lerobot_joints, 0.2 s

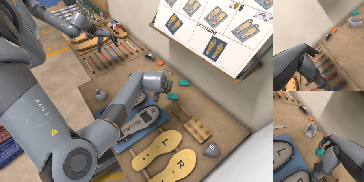R joints 0 53 -34 110 33 -46 15, 489 -256 937, -3 -5 -100, 90 44 -5, 30, tips 17 15 108, 27 78 109, 6 43 74, -13 40 66. L joints 0 63 -53 130 -3 -62 75, 408 191 984, -1 0 -100, -100 0 1, 96, tips 17 13 122, 29 -106 123, 6 -107 125, -18 -107 121. Torso joints 860. Base. Camera 199 -577 1529, 27 54 -79, 86 -51 -6
{"right_j1.pos": 0.3, "right_j2.pos": 52.8, "right_j3.pos": -33.7, "right_j4.pos": 110.2, "right_j5.pos": 32.5, "right_j6.pos": -45.5, "right_j7.pos": 15.4, "right_grip.pos": 31, "right_thumb_x.pos": 16.9, "right_thumb_y.pos": 14.6, "right_thumb_z.pos": 108.1, "right_index_x.pos": 26.8, "right_index_y.pos": 78.0, "right_index_z.pos": 109.2, "right_middle_x.pos": 5.6, "right_middle_y.pos": 43.5, "right_middle_z.pos": 74.4, "right_ring_x.pos": -13.1, "right_ring_y.pos": 40.3, "right_ring_z.pos": 66.4, "left_j1.pos": 0.2, "left_j2.pos": 63.0, "left_j3.pos": -52.9, "left_j4.pos": 130.3, "left_j5.pos": -2.7, "left_j6.pos": -61.8, "left_j7.pos": 75.5, "left_grip.pos": 100, "left_thumb_x.pos": 16.9, "left_thumb_y.pos": 12.6, "left_thumb_z.pos": 122.0, "left_index_x.pos": 29.1, "left_index_y.pos": -106.0, "left_index_z.pos": 123.5, "left_middle_x.pos": 5.6, "left_middle_y.pos": -106.9, "left_middle_z.pos": 124.6, "left_ring_x.pos": -18.0, "left_ring_y.pos": -107.0, "left_ring_z.pos": 121.0, "t1.pos": 860.4, "forward.pos": 0.0, "left.pos": 0.0, "turn_left.pos": 0.0}

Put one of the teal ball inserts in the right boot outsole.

{"right_j1.pos": 10.7, "right_j2.pos": 53.6, "right_j3.pos": -37.2, "right_j4.pos": 99.5, "right_j5.pos": 47.8, "right_j6.pos": -40.6, "right_j7.pos": 2.3, "right_grip.pos": 31, "right_thumb_x.pos": 17.0, "right_thumb_y.pos": 14.1, "right_thumb_z.pos": 108.1, "right_index_x.pos": 26.7, "right_index_y.pos": 78.1, "right_index_z.pos": 109.2, "right_middle_x.pos": 5.6, "right_middle_y.pos": 43.5, "right_middle_z.pos": 74.5, "right_ring_x.pos": -13.3, "right_ring_y.pos": 40.2, "right_ring_z.pos": 66.5, "left_j1.pos": 0.2, "left_j2.pos": 63.0, "left_j3.pos": -52.9, "left_j4.pos": 130.3, "left_j5.pos": -2.6, "left_j6.pos": -61.7, "left_j7.pos": 75.5, "left_grip.pos": 100, "left_thumb_x.pos": 16.8, "left_thumb_y.pos": 12.6, "left_thumb_z.pos": 122.0, "left_index_x.pos": 29.1, "left_index_y.pos": -106.0, "left_index_z.pos": 123.5, "left_middle_x.pos": 5.6, "left_middle_y.pos": -106.9, "left_middle_z.pos": 124.6, "left_ring_x.pos": -18.0, "left_ring_y.pos": -107.0, "left_ring_z.pos": 121.0, "t1.pos": 860.4, "forward.pos": 0.0, "left.pos": 0.0, "turn_left.pos": 0.0}
